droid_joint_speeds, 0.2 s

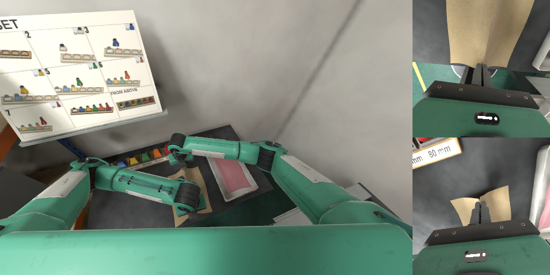R joints 57 3 -85 85 -123 90 65, 490 113 65, 0 0 -100, 26 -97 0, 3. L joints 52 27 -100 130 46 -92 120, 279 54 66, 1 0 -100, 25 -97 1, 2. Torso joints 744. Base. Camera 133 0 731, 65 -1 -76, -2 -100 0

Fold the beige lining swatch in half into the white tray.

[0.18, 0.21, 0.17, 0.44, 0.20, 0.30, 0.12, 0.96, 0.18, -0.29, 0.26, 0.18, 0.40, -0.38, 0.25, 1.00, -0.001, 0.000, 0.000, 0.00]
